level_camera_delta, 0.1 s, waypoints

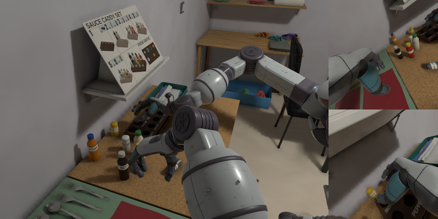R -133 661 998, -85 47 -22, -25 0 97, 58, tips 21 19 153, 30 97 154, 6 97 154. L -27 555 522, 0 100 0, 94 0 -35, 61, tips 21 -17 153, 30 -99 155, 6 -99 155. Base. Camera 768, 0 53 85, 100 0 0

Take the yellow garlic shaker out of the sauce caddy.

R434527489500500501499t500500500i500500500m500499500 L500500500500500500500t500500500i500500500 B500501500
